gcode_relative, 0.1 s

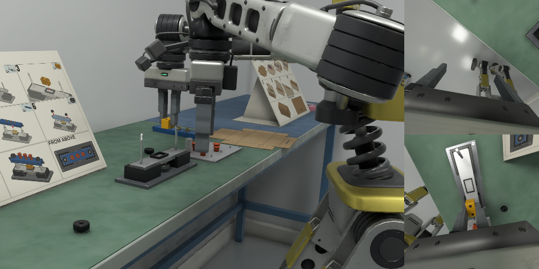R 409 -41 123, -1 0 -100, 92 -39 -1, 18. L 301 292 166, 0 0 -100, 0 -100 0, 110. Base. Camera 256 1020 331, 7 -97 -22, -100 -8 5

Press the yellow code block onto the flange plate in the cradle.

T1 G91 G1 X3.5 Y8.4 Z-12.2 A0.0 B0.0 C0.0 S0.0
